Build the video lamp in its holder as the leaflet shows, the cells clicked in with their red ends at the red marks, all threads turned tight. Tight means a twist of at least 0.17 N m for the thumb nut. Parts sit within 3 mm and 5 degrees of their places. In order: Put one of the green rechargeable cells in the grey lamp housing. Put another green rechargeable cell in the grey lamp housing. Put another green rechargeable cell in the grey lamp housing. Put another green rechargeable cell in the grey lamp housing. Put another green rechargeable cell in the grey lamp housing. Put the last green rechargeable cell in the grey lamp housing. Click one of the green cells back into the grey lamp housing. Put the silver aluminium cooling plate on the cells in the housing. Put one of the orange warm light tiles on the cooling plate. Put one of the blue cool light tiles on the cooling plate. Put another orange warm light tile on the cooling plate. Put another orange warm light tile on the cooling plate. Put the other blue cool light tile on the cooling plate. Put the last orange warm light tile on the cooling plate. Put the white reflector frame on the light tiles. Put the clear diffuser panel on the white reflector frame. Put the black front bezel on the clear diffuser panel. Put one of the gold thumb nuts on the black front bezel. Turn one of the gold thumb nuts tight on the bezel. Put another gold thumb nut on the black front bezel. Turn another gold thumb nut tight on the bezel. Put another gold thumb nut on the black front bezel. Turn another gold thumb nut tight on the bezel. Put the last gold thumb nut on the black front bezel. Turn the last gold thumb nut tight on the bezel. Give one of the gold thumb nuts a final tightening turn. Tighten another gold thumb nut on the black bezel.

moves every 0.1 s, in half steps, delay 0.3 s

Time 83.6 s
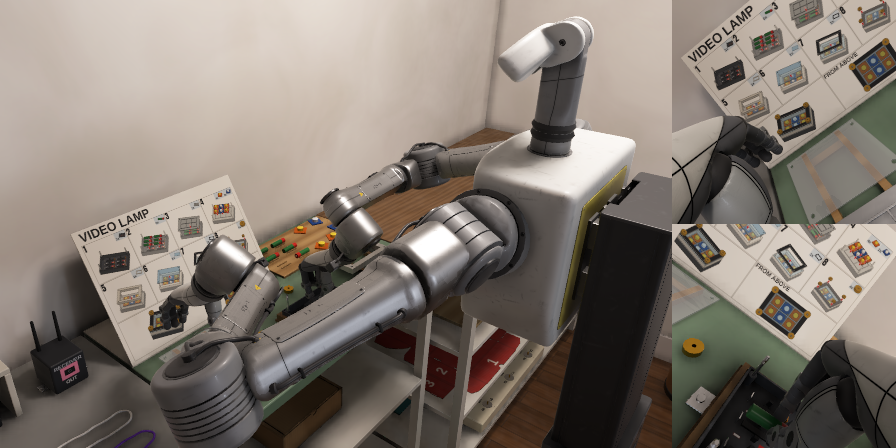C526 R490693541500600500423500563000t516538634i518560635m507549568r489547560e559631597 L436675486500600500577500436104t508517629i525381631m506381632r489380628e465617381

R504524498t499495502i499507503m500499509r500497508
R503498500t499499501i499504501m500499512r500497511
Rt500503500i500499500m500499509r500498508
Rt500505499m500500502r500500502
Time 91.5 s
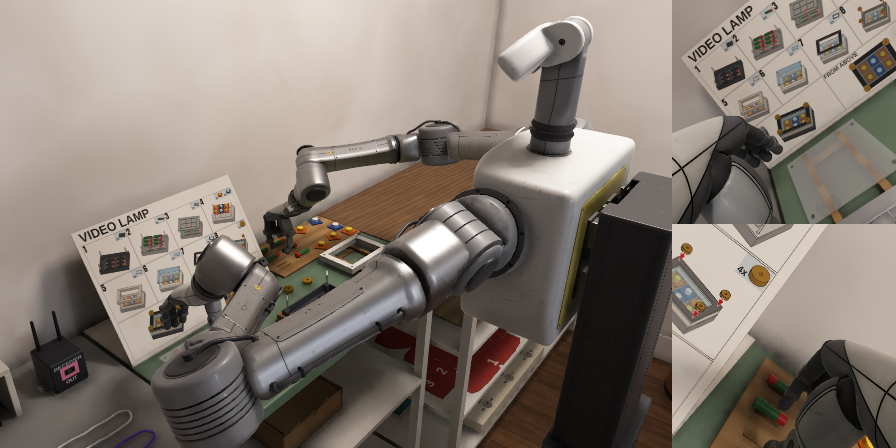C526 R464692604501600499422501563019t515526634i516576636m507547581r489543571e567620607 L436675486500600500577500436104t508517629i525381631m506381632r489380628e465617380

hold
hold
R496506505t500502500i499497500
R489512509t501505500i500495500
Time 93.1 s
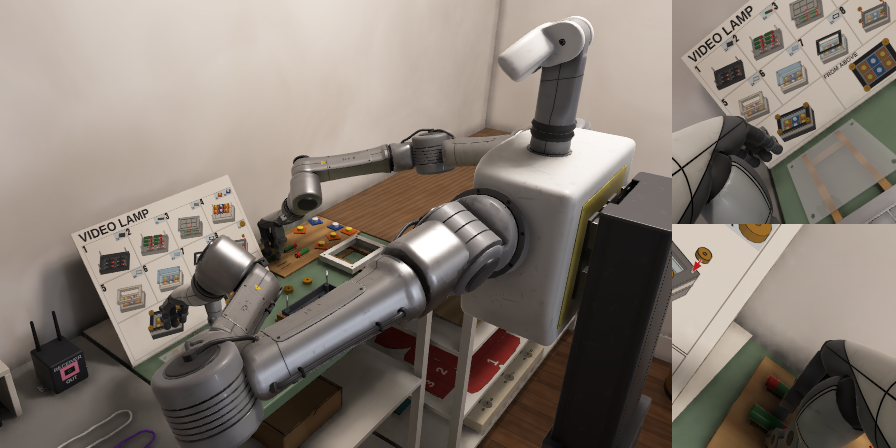C526 R459699608500600500422500562002t516536634i517561636m507547580r489543571e564625604 L436675486500600500577500436104t508517629i525381631m506381632r489380628e465617380

R501496498t503527489i503472486m500500497r500500497
R503482500t503527489m500500497r500500497
R505462497t503527489m500500497r500500497
R513428485t503527489m500500497r500501497e510472516
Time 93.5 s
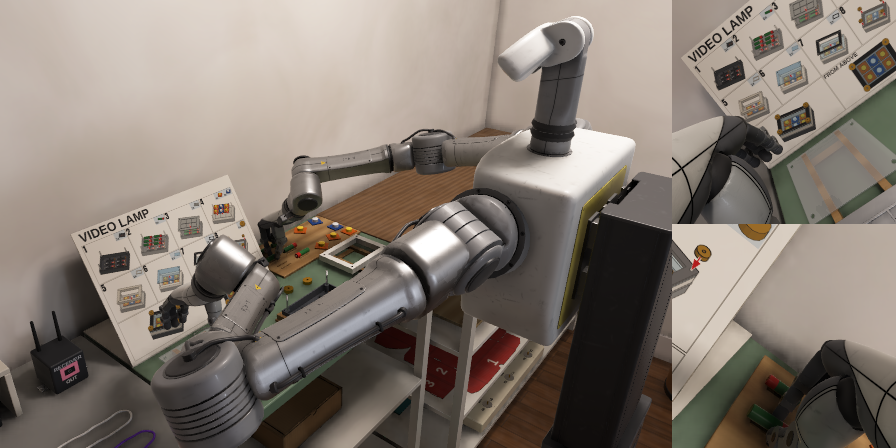C526 R459699608500600500422500563000t516537634i518560635m507547575r489543567e564624604 L436675486500600500577500436104t508517629i525381631m506381632r489380628e465617380

R528402466t503527489m500500497r500501497e518456525
R551396433t503527489i505473487m500500497r500501497e531452531
R574410403t503527489m500500497r500501498e532462527
R589444382500500497500t503527489m500501497
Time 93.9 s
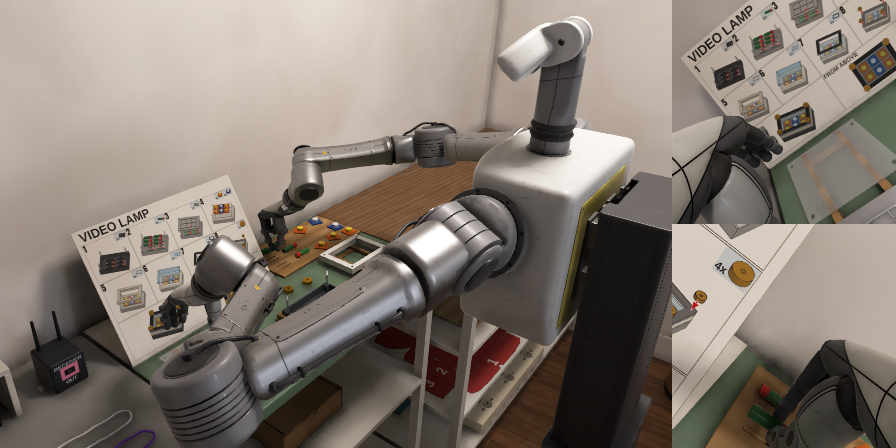C526 R462686605499600500422499563000t516537634i518560635m507548572r489544563e567618608 L436675486500600500577500436104t508517629i525381631m506381632r489380628e465617380

R597480370t503527489r500502499
R599512367t503527488
R597534370t503527488
R587562385t503527489e485558477
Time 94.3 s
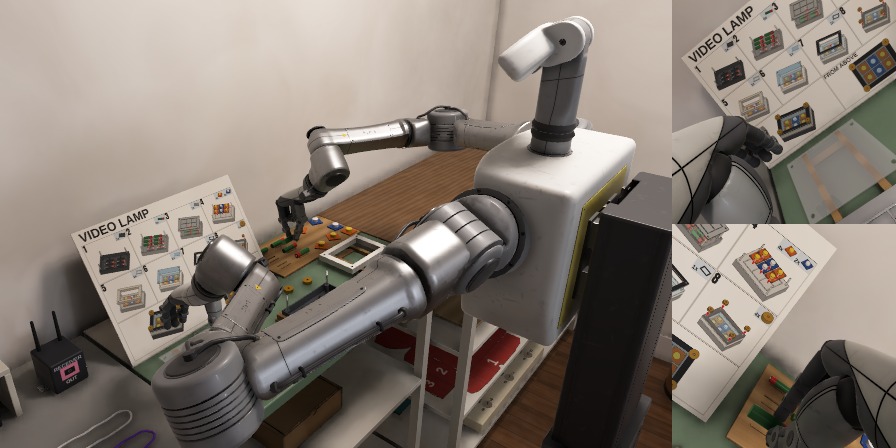C526 R479674581499600501422499563001t516537634i517560635m507549568r489546561e573612613 L436675486500600500577500436104t508517629i525381631m506381632r489380628e465617380

R574580403t503527489
R550574435498502499500t503527489
R525550467t503527489
R512524486t503527489
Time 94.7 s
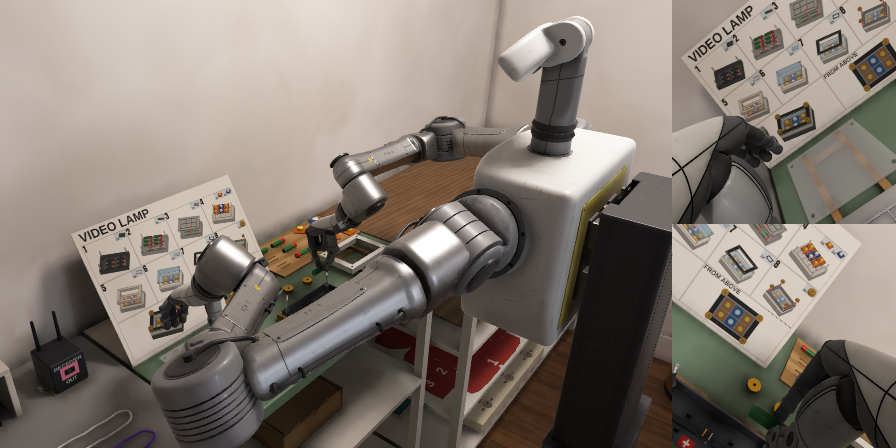C526 R497686557500600501422499563001t516537634i517560635m507549568r489547560e572623609 L436675486500600500577500436104t508517629i525381631m506381632r489380628e465617381

Rt503527489
R503500500t503527489
Rt503527489
Rt504532486i507468484
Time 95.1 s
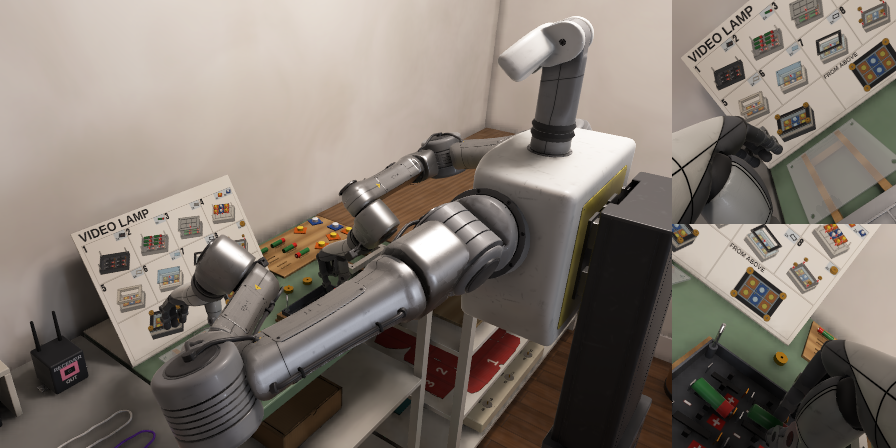C526 R500693553500600500423500563001t516537634i517560635m507549568r489547560e571628607 L436675486500600500577500436104t508517629i525381631m506381632r489380628e465617381

R503502500t505540479i508461476
R503506500t505541478i509460475
R503514500498502499500t506542477i509459474
R502520501t506542478
R502524501t505541478i509458474
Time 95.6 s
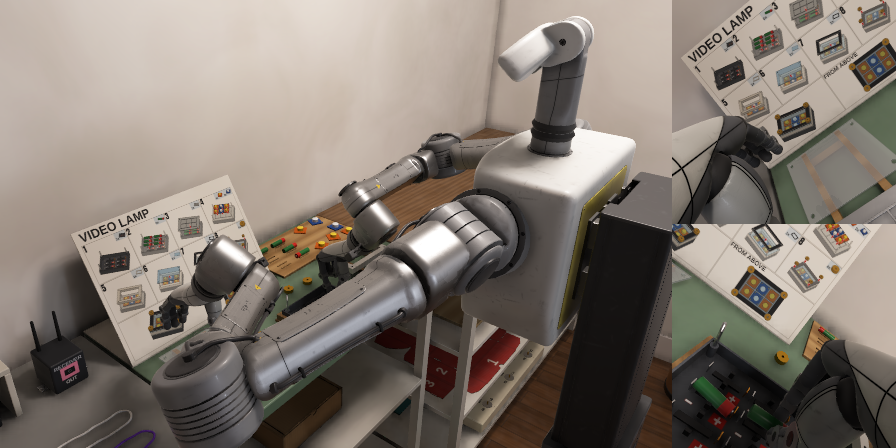C526 R500694553500600500423500563000t517538634i518560636m507549568r489547560e571628607 L436675486500600500577500436104t508517629i525381631m506381632r489380628e465617381

R503526500t505541478
R503528500t505541478
R503534500t505541478
R503534500t505541478
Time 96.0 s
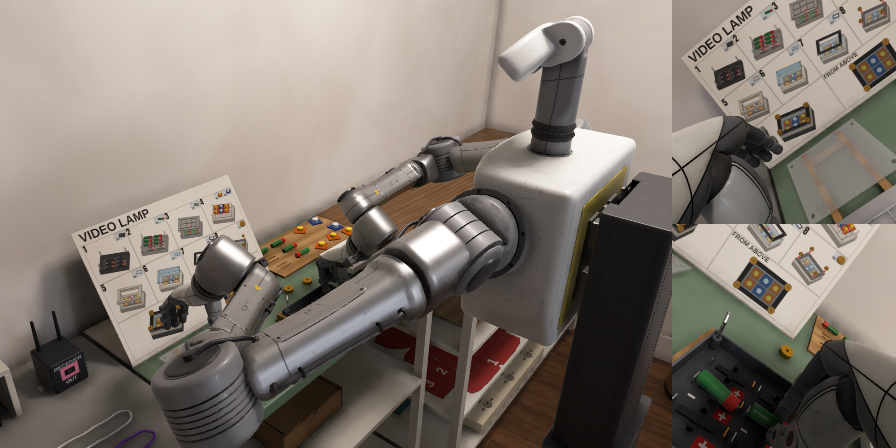C526 R500698553500600500423501564000t517538634i517560636m507549568r489547560e571630606 L436674486500600500577500436104t508517629i525381631m506381632r489380628e465617381

R503528500t505541478
R500512500t506541478
R500498500501500498500t506541478
R501498498t506541478
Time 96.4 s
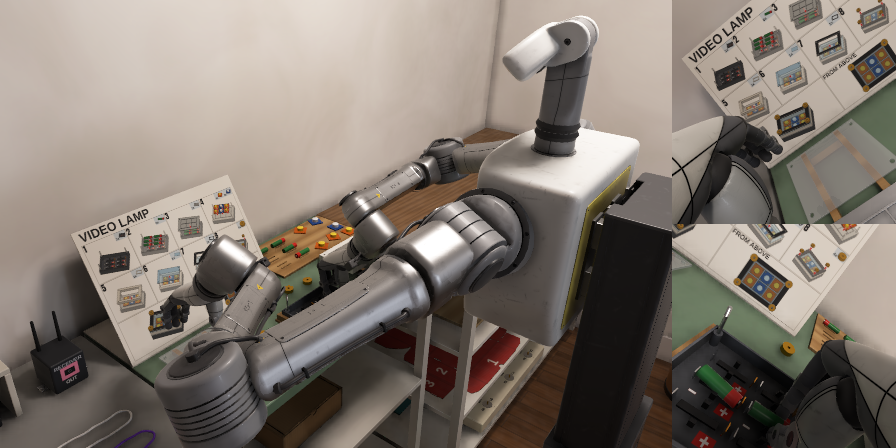C526 R500699553500600499423500564000t517538633i517561636m507549568r489547560e572631606 L437674486500600500577500436104t508517629i525381631m506381632r489380628e465617381

Rt506541478i510457473
Rt506541478
Rt506541478
Rt504532485i507466482
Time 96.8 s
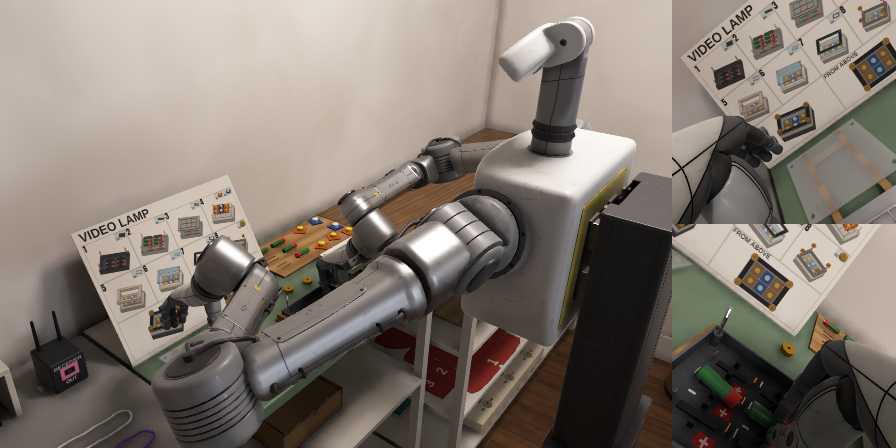C526 R500698553501600500423501564000t517538633i517561636m507549568r489547560e571630606 L436675486500600500577500436104t508517629i525381631m506381632r489380628e465617381

R500496500t501511497i502487496
R501494498t500499500i500501500
hold
R501494498t500500499i500501499
R501484498i500501500
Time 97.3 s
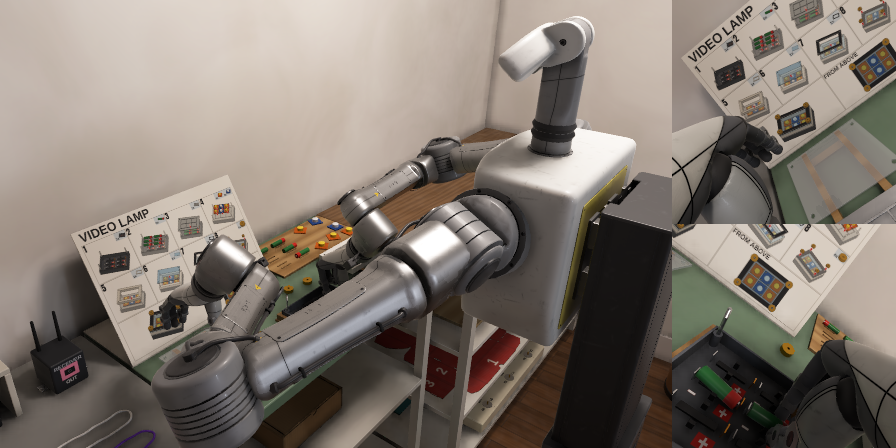C526 R500698553501600500423501564002t516537634i517561636m507549568r489547560e571630606 L436675486500600500577500436104t508517629i525381631m506381632r489380628e465617381

R502468501t500498500i500503500e500488506
R498442512t499494500i499507500m500499503r500499503e503472513
R494418526t499492501i499510500m500500505r500499506e503448521
R482408555t499492501i499509500m500499508r500499506e515436528
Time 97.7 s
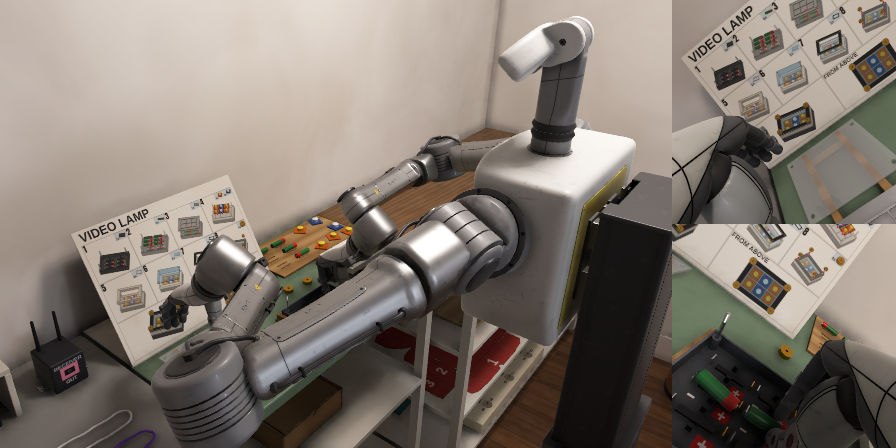C526 R500695553501600500423500564004t516536633i517563636m507549568r489547560e571629606 L436675486500600500577500436104t508517629i525381631m506381632r489380628e465617381

R472414583500498500500t499496501r500499506
R461440611t500498500m499501504r500498504
R454468629m499500502r500498504
R452488638m500500502
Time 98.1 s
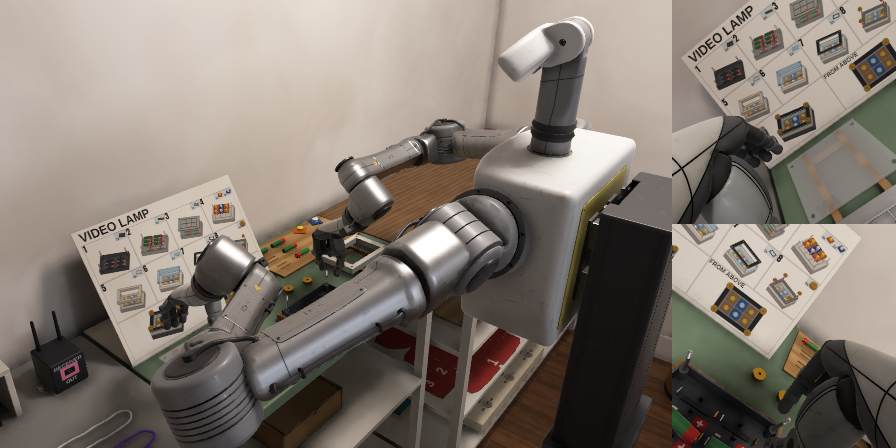C526 R496677564501600500423500564017t515527634i516574636m507547576r489545567e574616612 L436675486500600500577500436104t508517629i525381631m506381632r489380628e465617381

R451500639499498502500m500500502
R452522638m500500502
R456546633502498501500m500500502e501530496
R464570611
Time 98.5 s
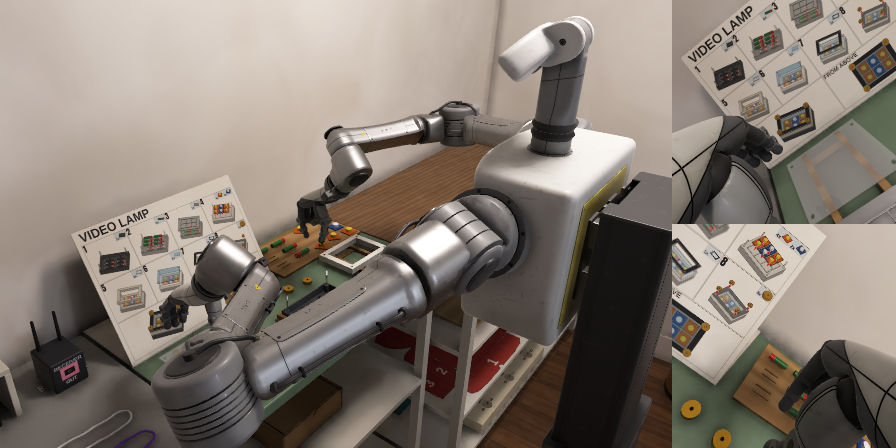C526 R485673592501600499422502563018t515527634i516575636m507547578r489543571e581610617 L436675486500600500577500436104t508517629i525381631m506381632r489380628e465617381

R472580586m500500501
R485566552
R495544525
R500522506
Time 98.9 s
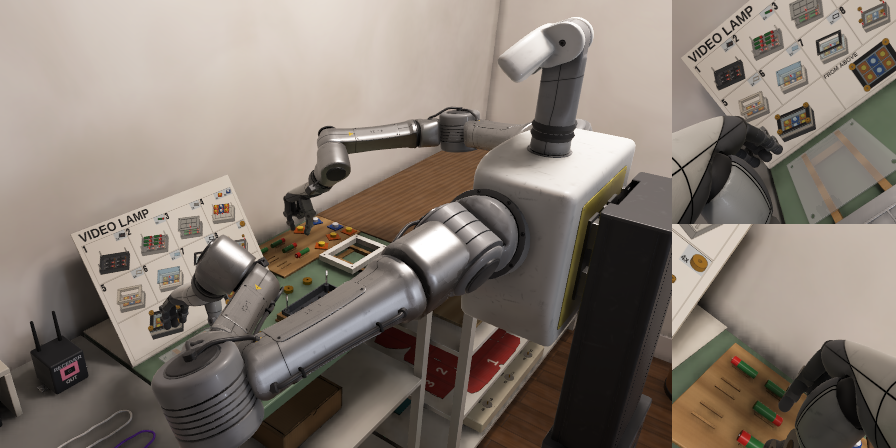C526 R476686616502600499422502562018t515527634i516575636m507547580r489543571e580616615 L436675486500600500577500436104t508517629i525381631m506381632r489380628e465617380

hold
R503502500
hold
Rt500501500i500497500
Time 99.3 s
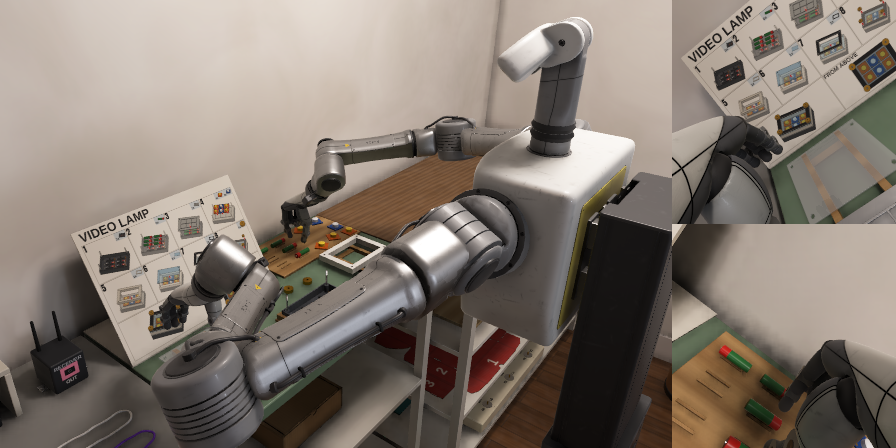C526 R475692619501600500422501562018t515527634i516575636m507547580r489543571e579619614 L436674486500600500577500436104t508517629i525381631m506381632r489380628e465617380

R496504505t501505500i500494500
R488512511500500503500i500494500
R483524514t501504500i501493499
R484532513t501503500i501493499
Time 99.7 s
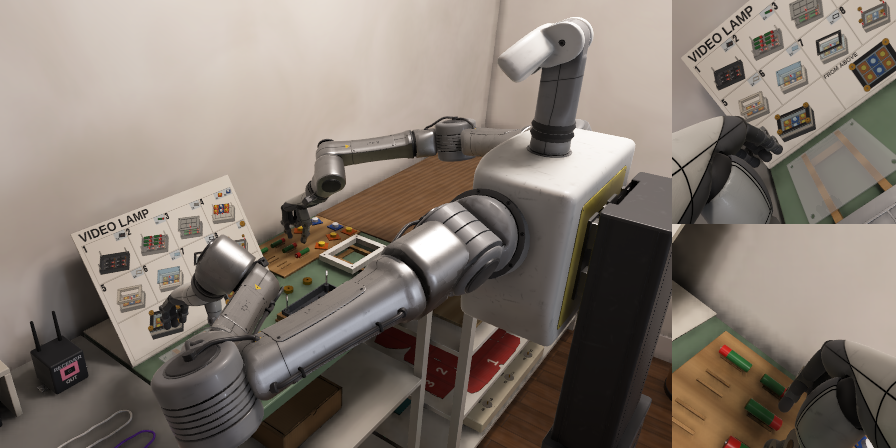C526 R474693620501600500422501562015t515528634i516572636m507547580r489543571e579620613 L436675486500600500577500436104t508517629i525381631m506381632r489380628e465617380

R491528508t500503500i500494500
R500518503t501504500
R504508501i500496500
Rt501504500i501494500
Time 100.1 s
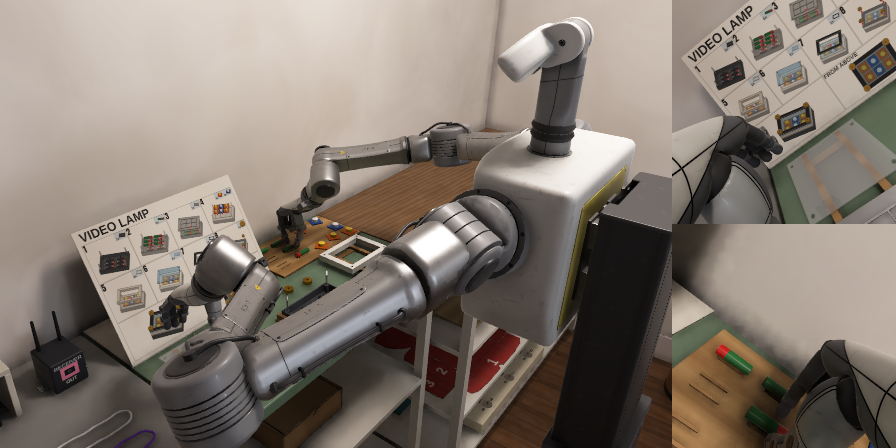C526 R471699622500600500422500562006t516533634i517564635m507547580r489543571e575623611 L436675486500600500577500436104t508517629i525381631m506381632r489380628e465617380

R503500500t499500500i500497500
Rt501510497i502489496m500500499r500500499
Rt502521493i504480491m500500496r500500497
Rt503529488i505474486
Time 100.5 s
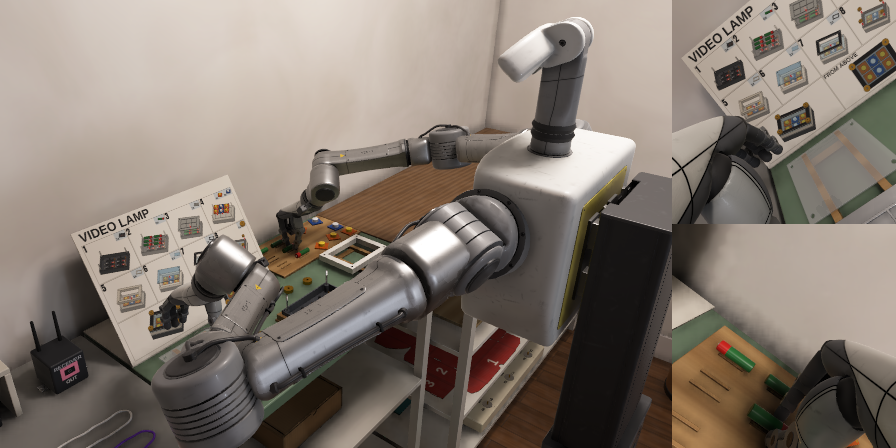C526 R471699622500600500422500562003t516535635i517561637m507547580r489543571e575624611 L436674486500600500577500436104t508517629i525381631m506381632r489380628e465617380

Rt503528488i504475487m500500497r500500497
Rt503528488i503474487m500500497r500500497
R503496500t503528489i504473487m500500497r500500497
R503484500t503527489m500500497r500500497
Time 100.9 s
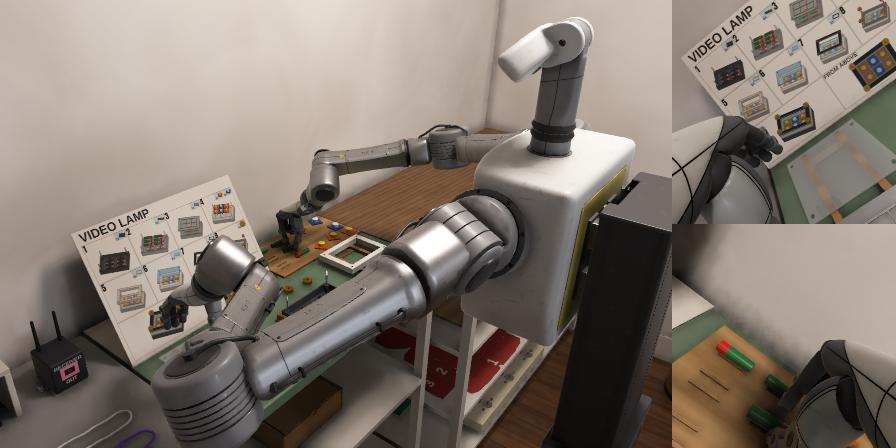C526 R471700622500600500422500562000t516537634i519560635m507547576r489543568e575624611 L436675486500600500577500436104t508517629i525381631m506381632r489380628e465617380

R502468494t503527489m500500497r500501497
R505454478t503527489m500500497r500501497
R512450455t503527489m500500497r500501497
R517464423t504527489m500500497r500501498
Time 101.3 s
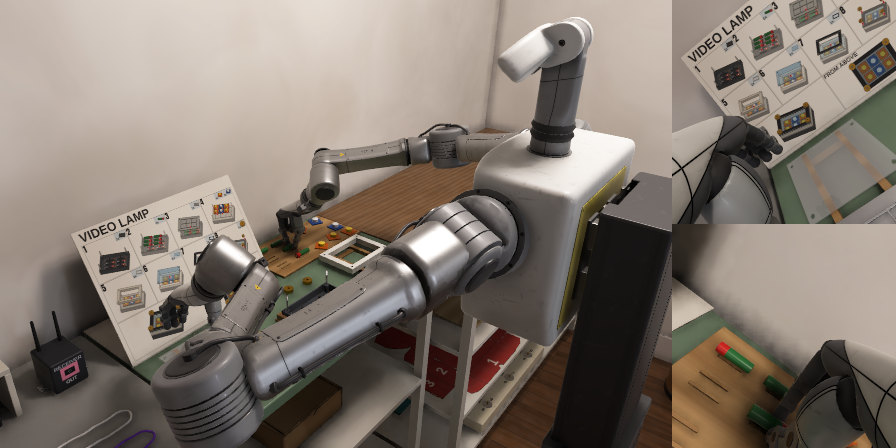C526 R471697622500600500422500562000t516537634i518560635m507548572r489544564e576622611 L436675486500600500577500436104t508517629i525381631m506381632r489380628e465617380

R520484392t504527489m500501497
R525498364t504527489r500502499e488516490
R527500350t504527489
R529502344t504527489
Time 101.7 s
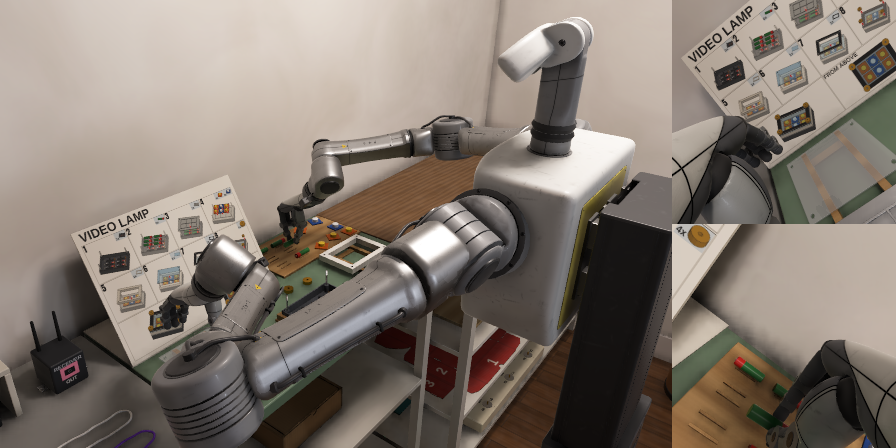C526 R473690607499600500422499562001t516537634i518560635m507548568r489545561e577619613 L436675486500600500577500436104t508517629i525381631m506381632r489380628e465617380

R529500344t504527489
R529500347498502499500t504527489
R527498356t504527489
R524500379t504527489e448526456
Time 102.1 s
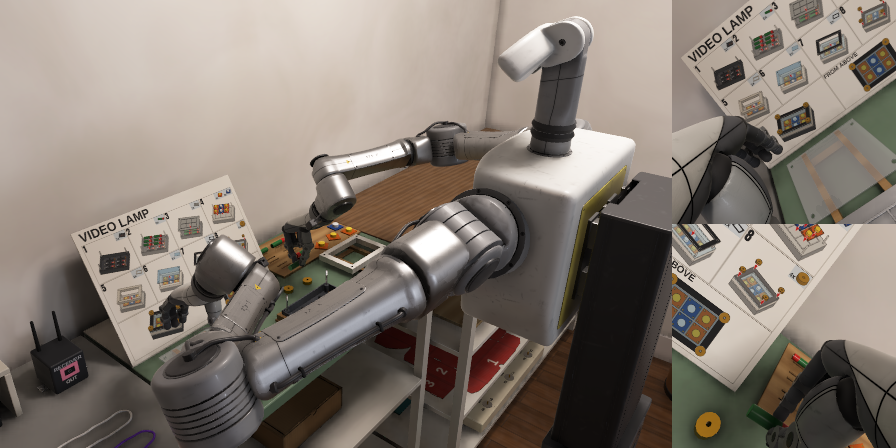C526 R479690575499600500422499562001t516537634i518560635m507549568r489547560e571623609 L436675486500600500577500436104t508517629i525381631m506381632r489380628e465617380

R519502406t504527489e458526460
R514512443t504527489
R508518472t504527489
R505514491t504527489
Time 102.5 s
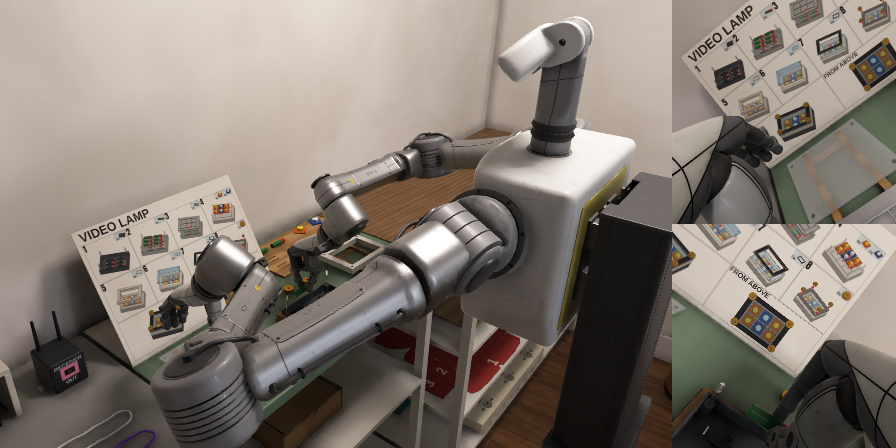C526 R484690549499600500422499563001t516537634i518560635m507549568r489547560e561628600 L436675486500600500577500436104t508517629i525381631m506381632r489380628e465617381

Rt504527489
R503498500t504527489
Rt504527489
R503498500t505532486i506469484
